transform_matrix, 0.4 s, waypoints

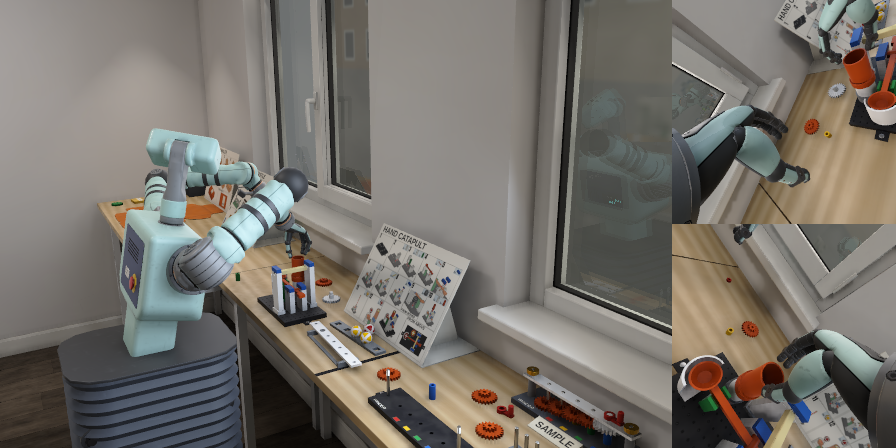R 491 148 173, 0 0 -100, 97 26 0, 37, tips 14 13 105, 18 63 106, 4 63 106. L 501 351 218, 0 0 -100, -87 49 0, 57, tips 12 -5 105, 18 -74 105, 3 -74 105. Base. Camera -274 -1656 816, 43 86 -27, 89 -46 -3
right matrix: -0.257 0.966 -0.001 0.491 0.966 0.257 0.000 0.148 0.000 -0.001 -1.000 0.173; gripper: 0.037; thumb: 0.014 0.013 0.105; index: 0.018 0.063 0.106; middle: 0.004 0.063 0.106
left matrix: -0.495 -0.869 0.002 0.501 -0.869 0.495 0.001 0.351 -0.002 -0.001 -1.000 0.218; gripper: 0.057; thumb: 0.012 -0.005 0.105; index: 0.018 -0.074 0.105; middle: 0.003 -0.074 0.105
base: 0.000 0.000 0.000

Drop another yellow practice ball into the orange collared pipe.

right matrix: -0.257 0.966 -0.001 0.490 0.966 0.257 0.000 0.138 0.000 -0.001 -1.000 0.187; gripper: 0.047; thumb: 0.013 0.009 0.105; index: 0.018 0.069 0.106; middle: 0.004 0.069 0.106
left thumb: 0.013 -0.004 0.105
